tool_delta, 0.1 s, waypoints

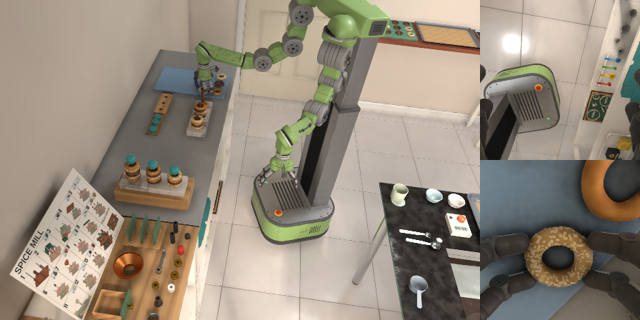R -112 1300 1870, 0 100 0, 50 0 -87, 45, tips 18 -31 131, 18 29 130, -18 27 130, -18 -29 130. L 247 1248 1166, 0 100 0, -100 0 -2, 126, tips 18 74 147, 18 -74 147, -18 -74 147, -18 74 147. Base. Camera 1311, 5 70 72, 100 -7 0

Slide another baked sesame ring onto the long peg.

R500500496500499499483t500504499i500492498m500493498r500509498 L501500500499500500500 B500500500
